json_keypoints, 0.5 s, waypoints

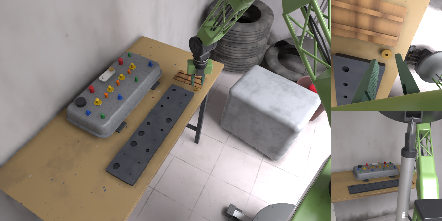R 812 -88 42, 0 0 -100, -72 -70 0, 35. Camera 302 666 933, 44 -46 -77, -72 -70 0
{"arm": {"points": [812.0, -88.2, 162.5, 831.2, -68.7, 42.5, 792.1, -106.9, 42.5]}}

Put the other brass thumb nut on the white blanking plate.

{"arm": {"points": [812.3, -88.1, 124.6, 832.0, -69.4, 4.6, 792.8, -107.6, 4.7]}}
